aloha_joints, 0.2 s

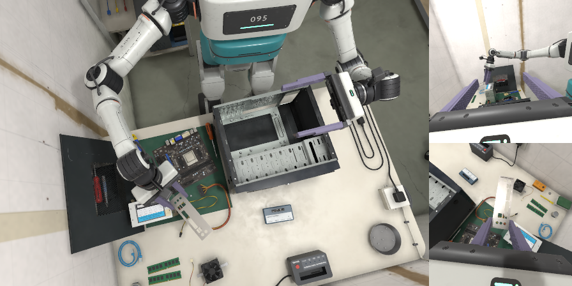R joints 76 50 -61 78 -98 81 -11, 619 -309 971, 34 24 -91, 58 -82 0, 47. L joints 31 26 -3 117 -75 76 -33, 423 58 1153, 11 -99 -7, -99 -11 -1, 128. Torso joints 346. Base. Camera 637 -181 1802, -22 2 -97, 12 99 -1
[0.541, 0.462, -0.049, 2.048, -1.310, 1.318, -0.581, 1.00, 1.321, 0.881, -1.057, 1.365, -1.713, 1.420, -0.200, 0.37, 0.346, 0.000, 0.000, 0.000]

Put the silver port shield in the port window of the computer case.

[0.539, 0.463, -0.049, 2.051, -1.310, 1.318, -0.580, 1.00, 1.319, 0.885, -1.056, 1.370, -1.713, 1.417, -0.198, 0.29, 0.346, 0.000, 0.000, 0.086]
